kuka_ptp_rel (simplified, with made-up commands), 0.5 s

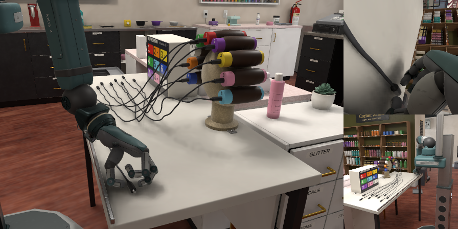R joints 59 78 92 -47 -57, 362 -539 8, -18 -68 -71, 96 -29 4, 14, tips 18 26 106, 17 67 108, 7 43 75. Torso joints 787. Camera 254 -1036 370, 34 87 -36, 93 -36 2

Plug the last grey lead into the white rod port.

PTP_REL {A1 -0.06, A2 1.26, A3 -1.30, A4 0.08, A5 0.02}
GRIP(9.3)
SET_thumb({thumb_x -0.5, thumb_y 4.7, thumb_z 0.1})
SET_index({index_x 0.0, index_y -4.4, index_z -0.1})
